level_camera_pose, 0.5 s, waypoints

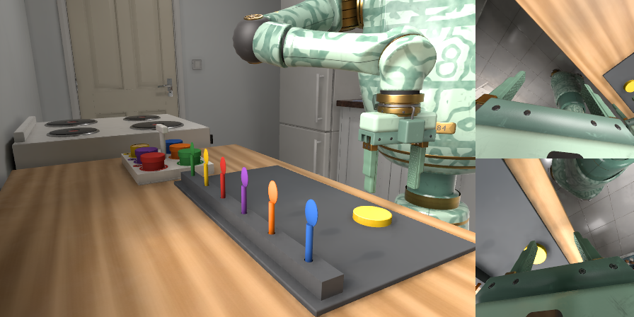R 262 182 550, 1 100 0, 98 -1 19, 72. L 493 46 288, 0 100 0, -85 0 53, 110. Base. Camera 234, 0 24 97, 100 2 0
R565545387501600500598499519072 L623512322500600500415500553110 B500500500

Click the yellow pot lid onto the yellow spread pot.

B550490499
